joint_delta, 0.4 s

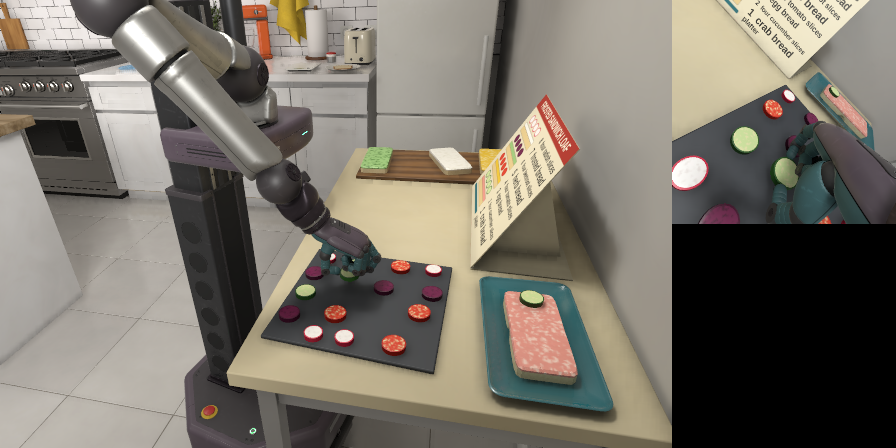R joints 84 64 42 121 22 0 -110, 382 -165 30, 0 0 -100, 91 42 0, 20, tips 17 23 107, 17 72 108, 6 44 70, -10 41 62, -21 39 56. Torso joints 768. Base. Camera 683 -800 522, -40 78 -47, 90 44 -4

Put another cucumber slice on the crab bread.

R322443469392609532585498t500501500i500500500m500500500r500499501l500500501 T501 B500500500
